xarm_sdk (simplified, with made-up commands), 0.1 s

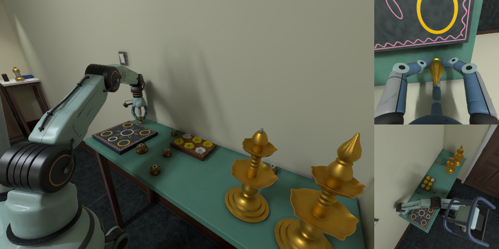R 544 351 37, 0 1 -100, 59 81 0, 27, tips 0 -22 146, 19 11 146, -18 11 146. Base. Camera -84 -514 489, 72 55 -44, 61 -80 0
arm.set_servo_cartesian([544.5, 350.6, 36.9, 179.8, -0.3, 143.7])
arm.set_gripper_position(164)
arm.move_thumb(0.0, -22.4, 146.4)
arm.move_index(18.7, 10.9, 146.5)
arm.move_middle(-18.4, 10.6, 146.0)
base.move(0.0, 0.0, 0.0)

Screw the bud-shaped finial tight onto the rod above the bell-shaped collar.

arm.set_servo_cartesian([537.3, 330.7, 63.9, 179.8, -0.3, 143.7])
arm.set_gripper_position(78)
arm.move_thumb(0.0, -15.5, 143.8)
arm.move_index(8.2, 4.6, 141.7)
arm.move_middle(-9.9, 5.9, 142.0)
base.move(0.0, -0.2, 0.0)
